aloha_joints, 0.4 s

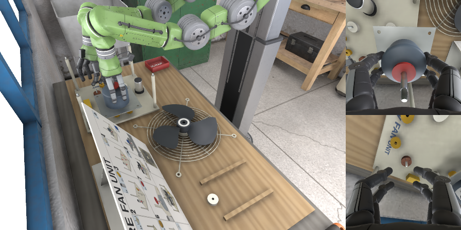R joints -9 43 14 48 152 106 36, 720 -67 100, 25 14 -96, -50 87 -1, 44, tips 18 -30 147, 18 30 147, -18 29 147, -18 -30 147. L joints -9 46 14 49 126 140 44, 664 109 137, 0 -1 -100, 1 100 -1, 78, tips 19 48 147, 18 -46 147, -18 -46 147, -18 49 147. Torso joints 728. Base. Camera 777 774 630, -34 -63 -69, -88 47 1
[-0.153, 0.801, 0.247, 0.862, 2.200, 2.449, 0.765, 0.62, 0.019, 0.048, 0.147, 0.018, -0.046, 0.147, -0.018, -0.046, 0.147, -0.018, 0.049, 0.147, -0.164, 0.742, 0.238, 0.831, 2.646, 1.856, 0.636, 0.35, 0.018, -0.030, 0.147, 0.018, 0.030, 0.147, -0.018, 0.029, 0.147, -0.018, -0.030, 0.147, 0.728, 0.000, 0.000, 0.000]

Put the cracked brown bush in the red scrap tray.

[-0.142, 0.796, 0.264, 0.861, 2.181, 2.470, 0.739, 0.50, 0.018, 0.021, 0.143, 0.018, -0.001, 0.135, -0.018, -0.001, 0.136, -0.018, 0.000, 0.135, -0.184, 0.749, 0.187, 0.825, 2.725, 1.720, 0.713, 0.35, 0.018, -0.029, 0.147, 0.018, 0.029, 0.147, -0.018, 0.030, 0.146, -0.018, -0.029, 0.147, 0.729, 0.000, 0.000, 0.000]
